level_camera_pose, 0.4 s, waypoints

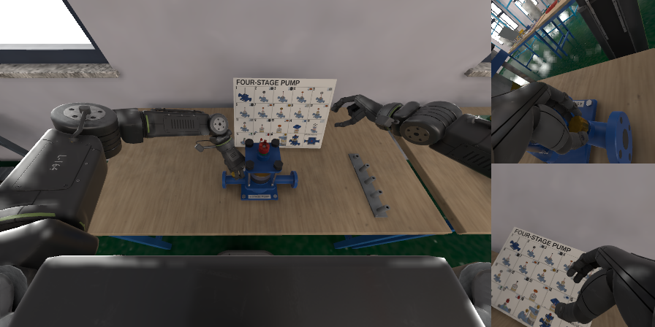R 281 347 394, -50 81 30, 0 -34 94, 38, tips 13 14 104, 20 65 105, 5 64 105, -8 34 55, -17 33 50. L -43 550 306, 0 100 0, -67 0 74, 20, tips 13 -24 104, 20 -56 105, 5 -56 105, -9 -35 47, -18 -34 43. Base. Head 0 57. Camera 1439, 0 84 54, 100 0 0
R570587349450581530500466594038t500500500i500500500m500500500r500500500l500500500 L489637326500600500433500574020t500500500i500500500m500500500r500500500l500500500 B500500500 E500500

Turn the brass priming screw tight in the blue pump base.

R570587348450581530500466594038r500501500 L489637326500600500406500533023t501502500i500498500m500498500r501501501l501501500
